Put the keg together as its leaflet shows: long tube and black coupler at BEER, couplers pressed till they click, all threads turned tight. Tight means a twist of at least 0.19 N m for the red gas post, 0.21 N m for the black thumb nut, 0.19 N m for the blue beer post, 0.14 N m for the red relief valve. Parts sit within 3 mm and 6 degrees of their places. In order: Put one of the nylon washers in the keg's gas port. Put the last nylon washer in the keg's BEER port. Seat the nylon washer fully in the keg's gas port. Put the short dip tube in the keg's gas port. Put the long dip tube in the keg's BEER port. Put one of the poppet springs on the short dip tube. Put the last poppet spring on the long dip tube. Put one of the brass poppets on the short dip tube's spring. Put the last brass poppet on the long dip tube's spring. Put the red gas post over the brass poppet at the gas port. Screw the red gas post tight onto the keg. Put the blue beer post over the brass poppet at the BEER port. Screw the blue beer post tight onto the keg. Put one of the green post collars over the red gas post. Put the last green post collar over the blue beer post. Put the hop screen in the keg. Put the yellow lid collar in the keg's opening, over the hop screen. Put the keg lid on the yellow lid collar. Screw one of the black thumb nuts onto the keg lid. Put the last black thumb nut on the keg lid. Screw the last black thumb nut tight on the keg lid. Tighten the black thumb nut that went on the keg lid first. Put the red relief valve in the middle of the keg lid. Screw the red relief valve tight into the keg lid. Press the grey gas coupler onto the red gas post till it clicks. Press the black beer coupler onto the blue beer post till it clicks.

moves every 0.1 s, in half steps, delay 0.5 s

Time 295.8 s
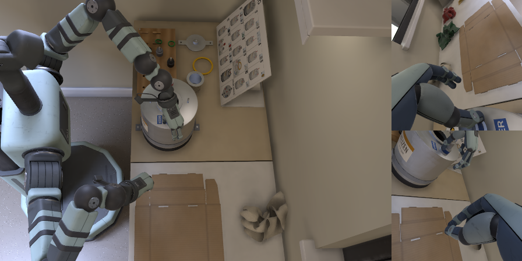C566 R482804333500600500574500567000t513537604i514546605m505537557r492535550e429775267 L505812390500600500447500585060t520497605i520424606m506425605r492466556e445744461

L486504523
L489502517t500499500
L491500508t501500500
hold
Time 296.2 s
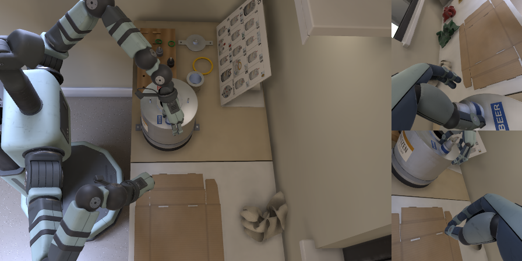C566 R482804332500600500574500567000t513537604i514546605m505537557r492535550e429775267 L506812394500600500446500584062t515499605i520424606m506425605r492466556e444745464

hold
hold
hold
L503496495
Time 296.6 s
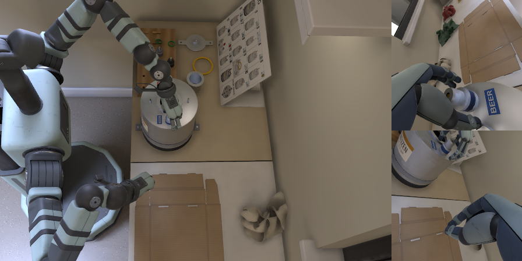C566 R482804333500600500574500567000t513537604i514546605m505537557r492535550e429775267 L504813399500600500447500585060t511497605i520424606m506425605r492466556e442744467

L507494486
L510492480
L510492481
L514494491
L518496500
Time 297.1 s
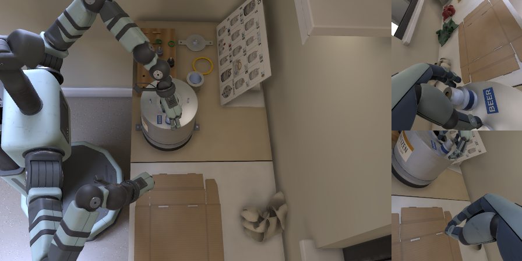C566 R482804333500600500574500567000t513537604i514546605m505537557r492535550e429775267 L504813399500600500447500584060t512497605i520424606m506425605r492466556e442744466

L522498499t500496500
L521500492t500494500
L517500482
L509498476t501491501
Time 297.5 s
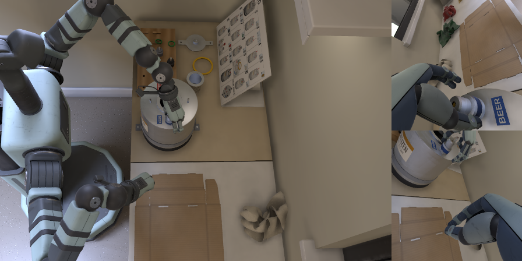C566 R483804332500600500574500567000t513537604i514546605m505537557r492535550e429775267 L507812395500600500447500585062t512498605i520424606m506425605r492466556e444744463

L500498471t503490501
L490498471t506490501
L479500478
L472500483t510495501
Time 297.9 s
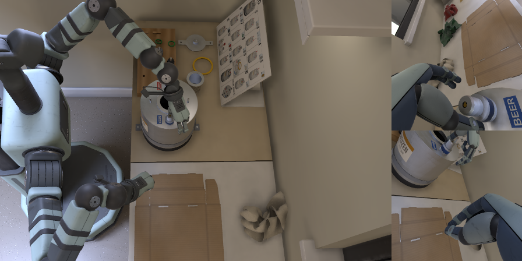C566 R482804333500600500574501567000t513537604i514546605m505537557r492535550e429775267 L512812394500600500446500584066t511502604i520424606m506425605r492466556e447746459

L465500491t513498501
L464500501t513504500
L471498516t509507500
L480498522t501507500
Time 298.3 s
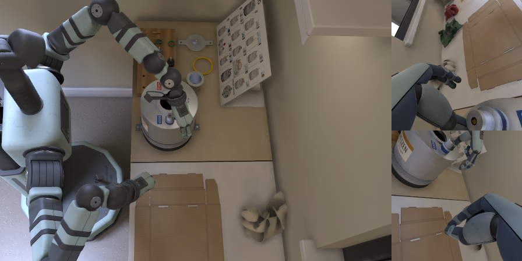C566 R483804333500600500574501567000t513537604i514546605m505537557r492535550e429775267 L513812389500600500447500585058t505495604i520424606m506425605r492466556e448746456

L491500524t496505500
L497500523t494504500
L504500522t494503500
L511498522t493502500
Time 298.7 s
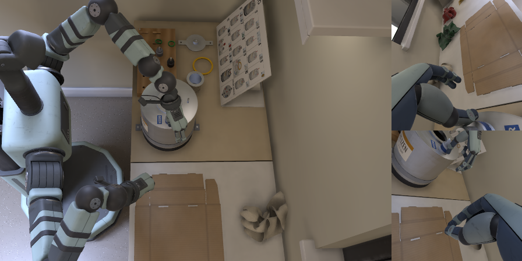C566 R482804332500600500574500567000t513537604i514546605m505537557r492535550e429775266 L507812387500600500447500585053t517490605i520424606m506425605r492466556e446744458

L518498517t493500500
L522500510t493498500
L524500499
L520500490t497496500
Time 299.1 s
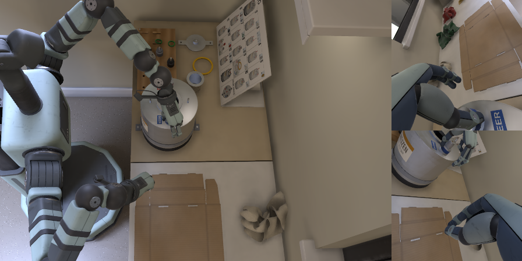C566 R482804332500600500574500567000t513537604i514546605m505537557r492535550e429775267 L505812392500600500447500584060t517497605i520424606m506425605r492466556e444744461

L512498481t500496500
L506498478t502495500
L497498476t504495500
L491498475t507494501
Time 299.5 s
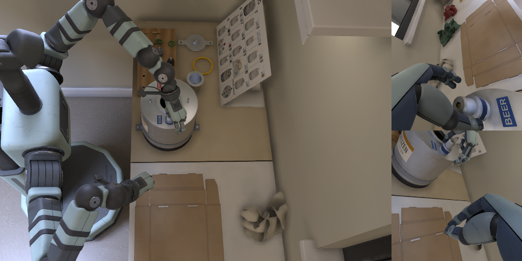C566 R482804333500600500574500567000t513537604i514546605m505537557r492535550e429775267 L510812395500600500446500584064t510500604i520424606m506425605r492466556e446745461

L482500481t508496501e505504495
L472500485t510498501
L466500493t513501501
L461500500t516504501
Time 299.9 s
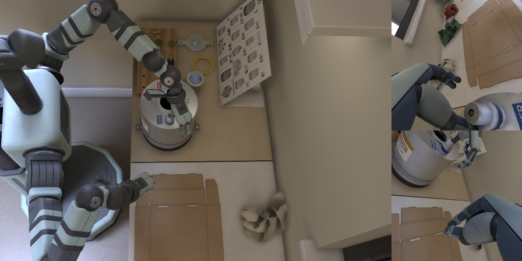C566 R483804333500600500574501567000t513537604i514546605m505537557r492535550e429775267 L513812392500600500447500585062t505499603i520424606m506425605r492466556e448746457

L464500514t515509501
L472500524t509512500
L487500527t502508500
L499500525t495503500
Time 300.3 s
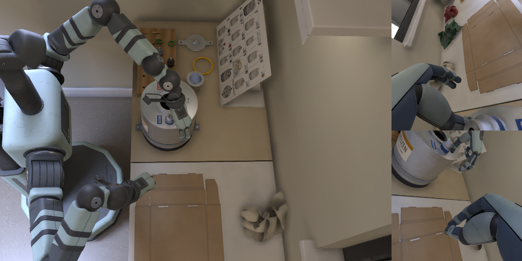C566 R483805332499600500574501567000t513537604i514546605m505537557r492535550e429775266 L511812387500600500447500585052t505489604i520424606m506425605r492466556e448745456

L506500521t493500500
L510500518t494499500
L515498515t494498500
L521498512t493497500
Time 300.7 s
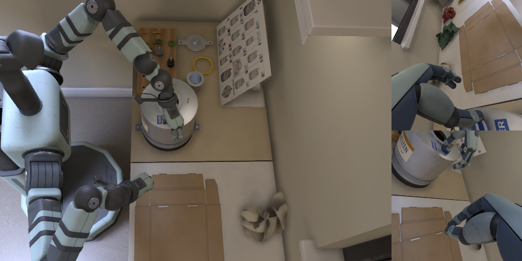C566 R482804333500600500574500567000t513537604i514546605m505537557r492535550e429775267 L505812390500600500447500585059t520496605i520424606m506425605r492466556e445744460

L515498505t494496500
L506500501t495494500
hold
Lt500494500
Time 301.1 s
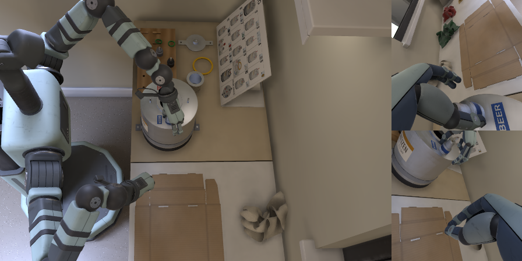C566 R482804332500600500574500567000t513537604i514546605m505537557r492535550e429775267 L506812394500600500447500585063t518499605i520424606m506425605r492466556e444745462

L498498498
L505496495t503495500
L512494487
L512496481t504494501
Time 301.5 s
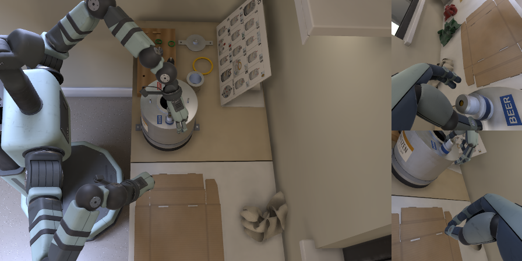C566 R483804333500600500574501567000t513537604i514546605m505537557r492535550e429775267 L510812395500600500446500584062t509499604i520424606m506425605r492466556e445745462

L509498474t505493501
L498498472t507493501
L488498472t509492501
L479498476t511494501
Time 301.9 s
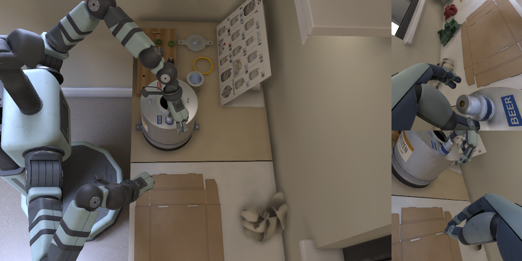C566 R482804333500600500574500567000t513537604i514546605m505537557r492535550e429775267 L511812395500600500447500585062t509499604i520424606m506425605r492466556e446746460

L472498481t513495501
L465498489t516499501
L463500499t515505501
L470498514t508507500
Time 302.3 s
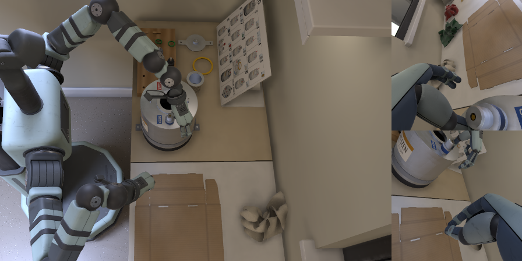C566 R483804333500600500574501567000t513537604i514546605m505537557r492535550e429775267 L513812391500600500447500584061t506497604i520424606m506425605r492466556e448746456

L482500522t497506500
L493502526t493504500
L499500523t493503500
L503498522t495502500
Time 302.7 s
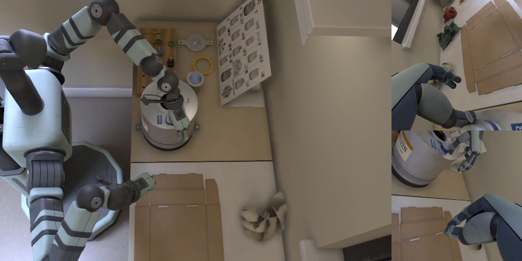C566 R483805332500600500574500567000t513537604i514546605m505537557r492535550e429775266 L510812387499600500448500585051t514488605i520424606m506425605r492466556e447745456

L511498522t493502500
L518498517
L522500510t493498499
L524500499
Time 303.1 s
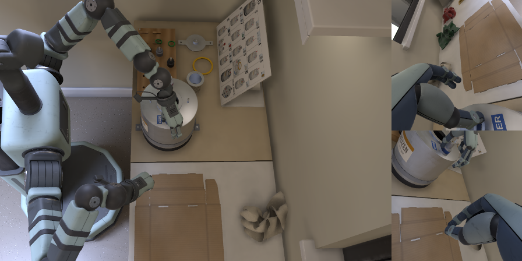C566 R483804333500600500574501567000t513537604i514546605m505537557r492535550e429775267 L505812391500600500447500585059t518496605i520424606m506425605r492466556e444744461

L520500490t497495500
L512498481t500495500
L507498476t502494501
L499498476t504494501
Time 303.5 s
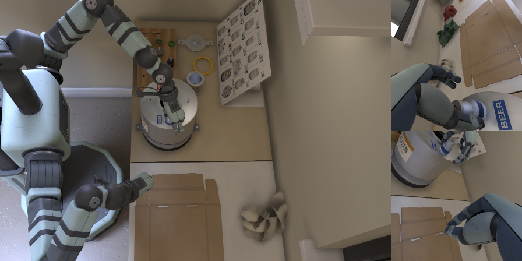C566 R482804333500600500574500567000t513537604i514546605m505537557r492535550e429775267 L507812395500600500446500584063t514500605i520424606m506425605r492466556e444744462

L489498476t507494501
L479500480t508496501e503504495
L472500483t510499501
L466500493t513502501
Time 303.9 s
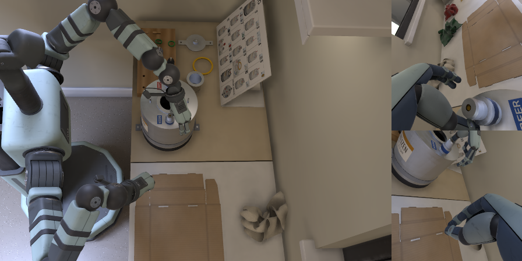C566 R483804333500600500574501567000t513537604i514546605m505537557r492535550e429775267 L512812393500600500446500584063t507500604i520424606m506425605r492466556e447746459

L464500501t513506500
L468500515t511510500
L478500523t506510499
L489500525t499505500
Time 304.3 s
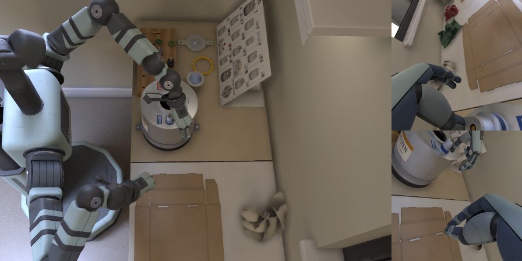C566 R483805332500600500574501567000t513537604i514546605m505537557r492535550e429775267 L513812389500600500447500585055t504492604i520424606m506425605r492466556e448746456

L497500523t494501500
L504498522
L506498521t494499500
L499500525
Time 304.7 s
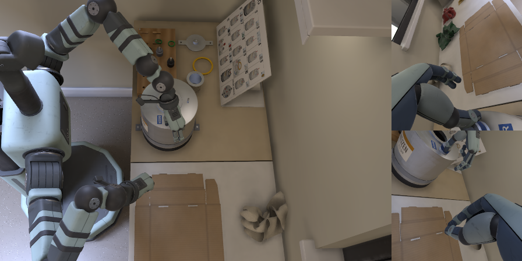C566 R482804332500600500574500567000t513537604i514546605m505537557r492535550e429775267 L506812388500600500447500585058t519495605i520424606m506425605r492466556e445744459

L492504528t494498500
L486504523t498499500
L487500517t500499500
L491500508t501500500
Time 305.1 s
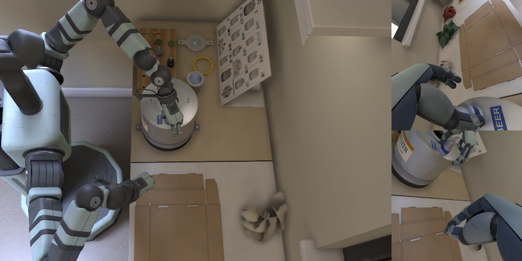C566 R483804333500600500574501567000t513537604i514546605m505537557r492535550e429775267 L506812393500600500447500585061t517498604i520424606m506425605r492466556e444744462

hold
L498500502t501500500
hold
hold
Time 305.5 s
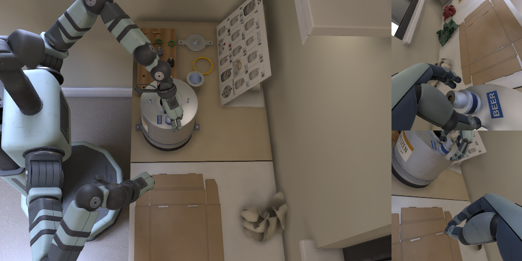C566 R483804333500600500574500567000t513537604i514546605m505537557r492535550e429775267 L505813398500600500446500584060t511497604i520424606m506425605r492466556e443745466

hold
L498500502t500496500i500501500m500504500
L500500502t500494500i500503500m500505500
L500500502m500505500
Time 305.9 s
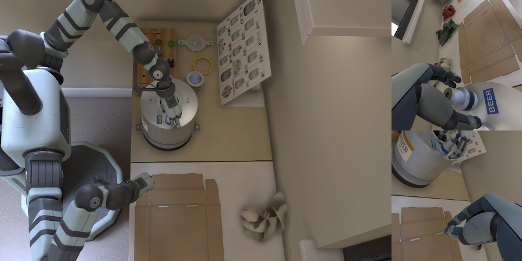C566 R482804332500600500574500567000t513537604i514546605m505537557r492535550e429775267 L504813399500600500447500585060t512497604i520424606m506425605r492466556e442744466

L498500502500502500500t500495500i500503500m500505500
L498498502t500495500i500503500m500505500
L498498502500502500500i500503500m500505500
Lt500496500i500503500m500505500
L498498502500502500500t500496500i500504500m500505500
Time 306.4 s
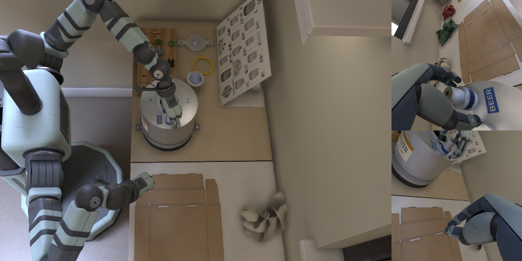C566 R482804332500600500574500567000t513537604i514546605m505537557r492535550e429775267 L505813399500600500447500585053t512493604i520426606m506428605r492466556e442745466

Lt500496500i500504500m500505500
L496500501500502498500t500496500i500504500m500505500
L496500501500504498500t500496500i500505500m500505500
Lt500496500i500506500m500501500
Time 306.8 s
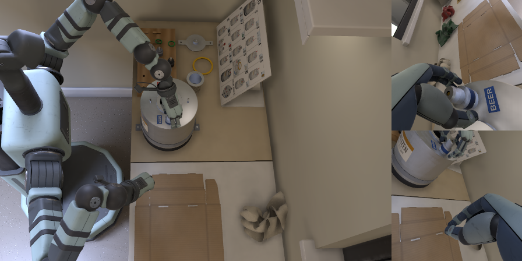C566 R482804333500600500574500567000t513537604i514546605m505537557r492535550e429775267 L505813399500600500448500585045t513488604i520429606m505433605r492466556e442745466

Lt500496500i500506500
L496498503500504500500t500501500i500506499
L496498503500516500500i500507500
L498498500498528500500t500493499i499505499m500505499
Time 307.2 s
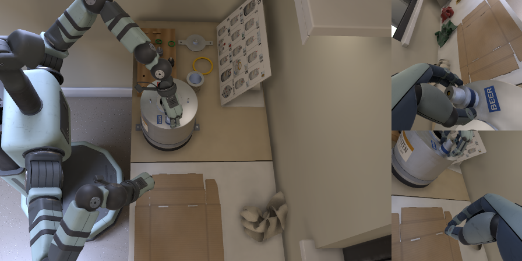C566 R483804332500600500574500567000t513537604i514546605m505537557r492535550e429775267 L505813399500600500449500586034t513483604i520434606m505439606r492466556e442745466

L498498502498538502500t502478494i499512497m499511496r500500498
L496498503500548502500t503467487i498517494m499516493
L496498503500552500500t502473490i498515495m500513495r500500497
L496498501500552500500t500474490i498516495
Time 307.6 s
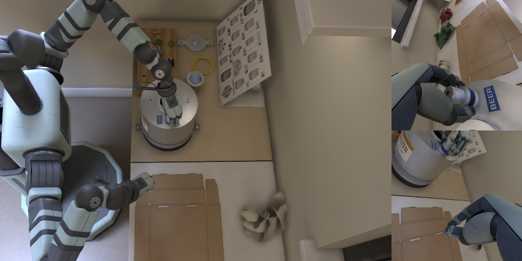C566 R482804332500600500574500567000t513537604i514546605m505537557r492535550e429775267 L505813399500600500452500588030t513482605i520439606m505439606r492466556e443745466

L494498501498550500500t499471488i498518494m501515494r500500498
L494498501498548500500t498468486i498520493m500516493r500500498
L492498502500538500500t497468486r500500498
L492496502500526500500t495468486r500500498
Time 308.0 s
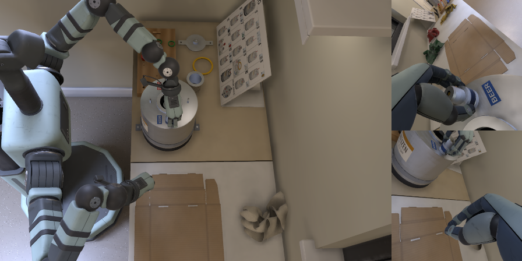C566 R483804333500600500574500567000t513537604i514546605m505537557r492535550e429775267 L505813399500600500476500597025t515479604i520441606m504442605r492466554e445747465

L496498503500494500500r500500498
hold
L496498503t493468486i497519494r500499498
L498498502500500500500
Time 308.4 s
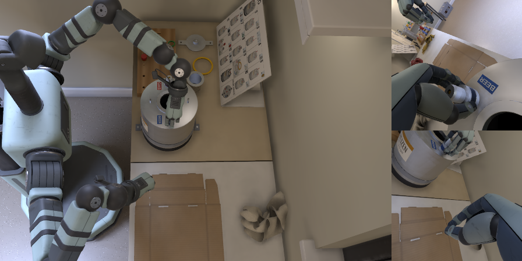C566 R483804332500600500574501567000t513537604i514546605m505537557r492535550e429775267 L505813399500600499513500599024t519478604i520441605m504443605r492466552e450750460

hold
L498498502500502500500
L498498502500508500500t493468486m502516493r500499499
L498498502500514500500
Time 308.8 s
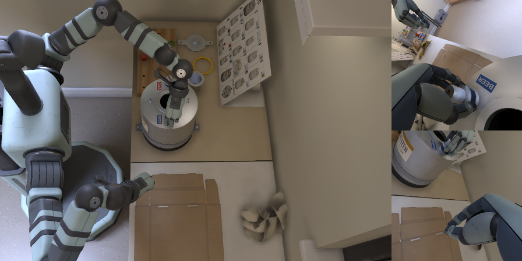C566 R482804333500600500574500567000t513537604i514546605m505537557r492535550e429775267 L505813399501600500516500599024t518478604i521441605m503443605r492466549e450750459

L496498501500514500500
L496498501500512500500
Lt492468485
hold
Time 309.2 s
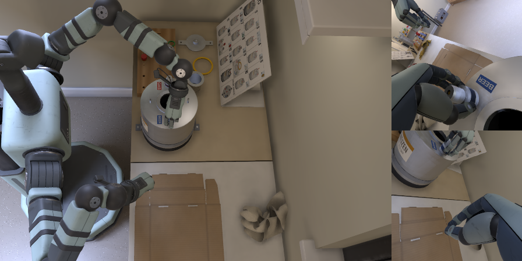C566 R482804332500600500574500567000t513537604i514546605m505537557r492535550e429775267 L505813399500600500516500599024t517478604i520441605m503443605r492465548e450750459

hold
Lt491468485
L496498503t495471487i498518494m501515493
Lt495486496i499508498m501507498
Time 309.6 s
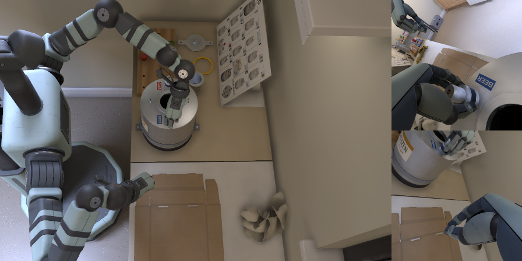C566 R483804333500600500574500567000t513537604i514546605m505537557r492535550e429775267 L505813399500600500524500597025t517478604i520440605m504442605r492464547e451751458

Lt501500500i499500500m500501500
L496498503500500500500t501500500i499499500m500499500
Lt500501500i500499500
Lm500499500
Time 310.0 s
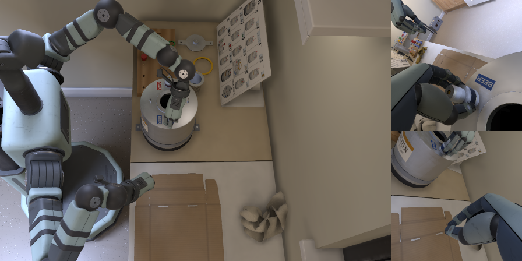C566 R483804333500600500574500567000t513537604i514546605m505537557r492535550e429775267 L505813399500600500524500597025t515479604i520441605m504442605r492464547e451751458

L496498501500498500500t500501500i500499500m500498500
Lt499506500i500495500m500494500r500501501
L498498502500498500500t498510500i500492500m501490500r500501504
L498490502t497509500m502492500r500502505
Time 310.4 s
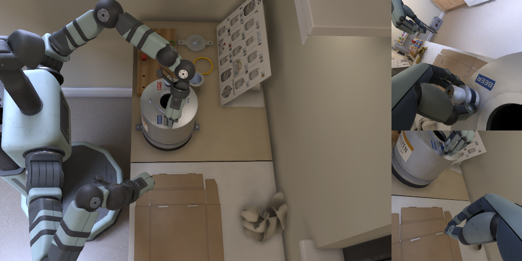C566 R483804332500600500574500567000t513537604i514546605m505537557r492535550e429775267 L505813399500600500524500597029t516481604i520438606m503441605r492464547e451751458

L498478500t498504500i499498500m502497500r500501505
L498464500t498501500r500501504
L496454503r500500503
L496452503r500500502
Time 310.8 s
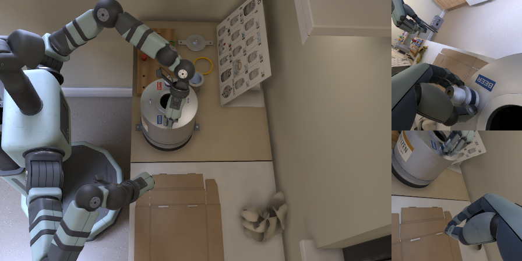C566 R482804333500600500574500567000t513537604i514546605m505537557r492535550e429775267 L505813399500600500523500597039t515486604i521434606m503435606r492465548e451750458

L498458502
L498474500r500500501
hold
L496498503
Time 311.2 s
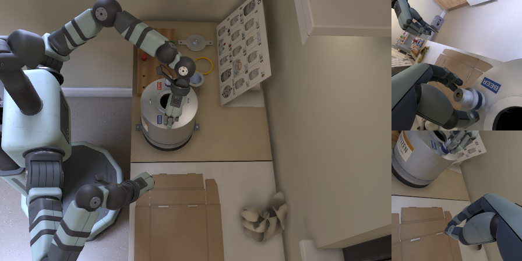C566 R483804332500600500574500567000t513537604i514546605m505537557r492535550e429775267 L505806399500600500523500597046t513490604i520432606m505432606r492466554e449748457

hold
hold
Lt500501500i500498500m500502499
Lt500506501i498492501m499514493
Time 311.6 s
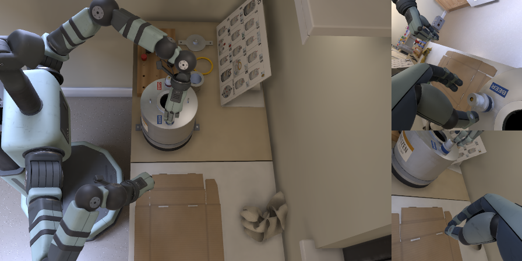C566 R482804332500600500574500567000t513537604i514546605m505537557r492535550e429775267 L505800399500600500522500597046t513490604i520432606m505432606r492466555e448747457

Lt500513500i496485500m499525481
Lt500517499i494483498m500527466
Lt500515498i495487497m500518466
Li498493498m501507480
Li499497499m501502492
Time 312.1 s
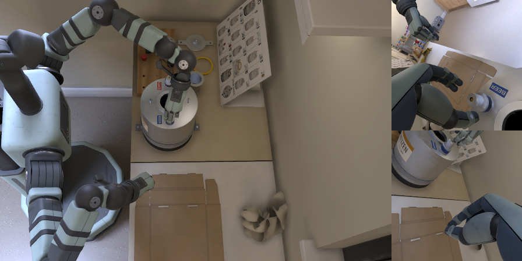C566 R482804332500600500574500567000t513537604i514546605m505537557r492535550e429775267 L505800399500600500523500597047t513492605i519429606m505436604r492466556e448747457

Lm500500496
Lt500499500i499505501
L498498521500496500500t500496501i499509500
L498496547500492500500t500493501i499511496m500500499
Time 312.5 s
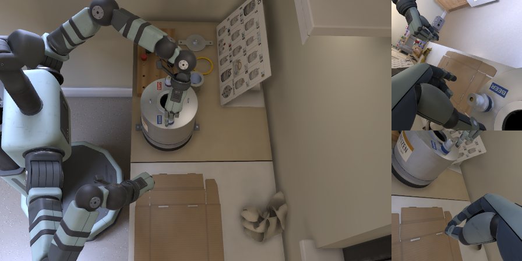C566 R482804333500600500574500567000t513537604i514546605m505537557r492535550e429775267 L505800399500600500523500597060t513510603i514411604m505463567r492466556e448747457

L497494576500486498500t500491498i500511491
L498494598500482498500t500490493i500510488
L498494609500478500500t500489488i500506492
L498494611500476500500t500490488i500503495
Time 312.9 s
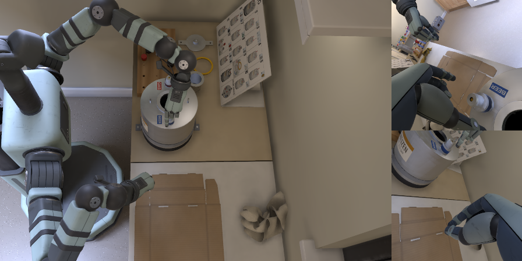C566 R483804332500600500574500567000t513537604i514546605m505537557r492535550e429775267 L505800400500600500521500598057t513509604i513416605m505463563r492466556e448747458

L498498611500474500500t500496497i500501499
L498502611500472500500t500493501i501508497m500500498r500500499
L498510611500472500500t500499498i500501499m501500500r499500500
L498520611500472500500t500496497i500502499m501500500r500500499
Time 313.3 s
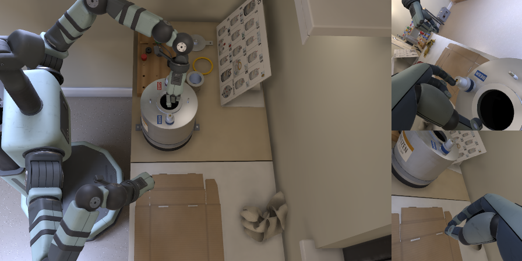C566 R482804333500600500574500567000t513537604i514546605m505537557r492535550e429775267 L505799420501600499509501600037t513496598i513430593m505463563r492466556e441745469

L498532607500472500500t500489495i501508498m500500498r500500498e478518541
L499540602502470500500t500500499i500499501m499500500r500500501e482524541
L499550596502470500500r500500501
L498560590500470500500t500506500
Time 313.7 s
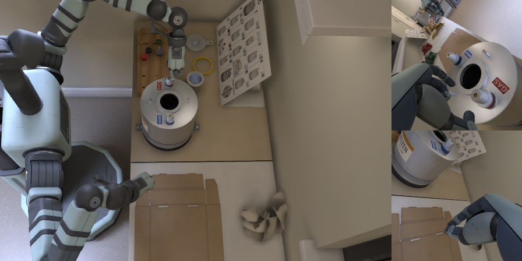C566 R482804333500600500574500567000t513537604i514546605m505537557r492535550e429775267 L505800441501600499490501600028t513490594i513435591m505463562r492466555e434744477

L499566586500470500500m500500501
L499572582500470500500
L500576578500472500500
L499578576500472500500
